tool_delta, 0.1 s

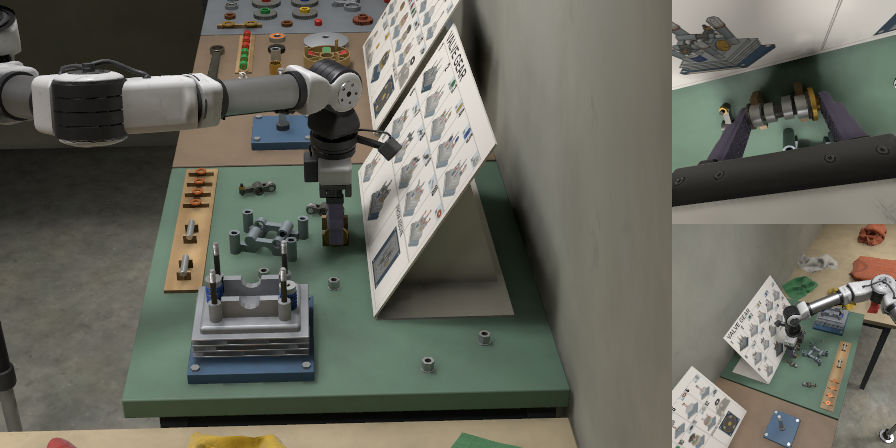R -10 862 1449, 0 100 0, 3 0 -100, 75. Base. Camera 890, -1 51 86, 100 1 0

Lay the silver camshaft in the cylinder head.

R499502482500500500490 B500500500
